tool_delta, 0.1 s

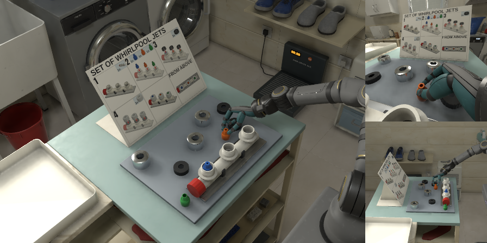R 93 958 922, -56 67 -49, -66 0 75, 6, tips 13 26 105, 13 52 106, 5 37 62. Base. Camera 1849, -4 70 71, 100 6 0

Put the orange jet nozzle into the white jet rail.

R502500498500500500494t501506498i501493498m500500497
